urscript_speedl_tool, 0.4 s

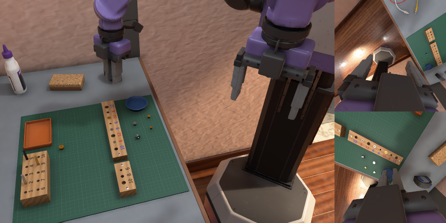R -148 534 745, -5 100 -7, -80 0 59, 17. L 179 357 432, 0 100 0, -88 0 48, 94. Camera 675, 1 67 75, 100 -1 0

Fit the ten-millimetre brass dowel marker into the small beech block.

speedl(in_tool([0.088, -0.019, 0.173, -0.01, 0.12, 0.19]), a=5) # right
rq_move(209) # right
speedl(in_tool([0.000, 0.000, 0.000, 0.00, 0.00, 0.00]), a=5) # left
rq_move(0) # left
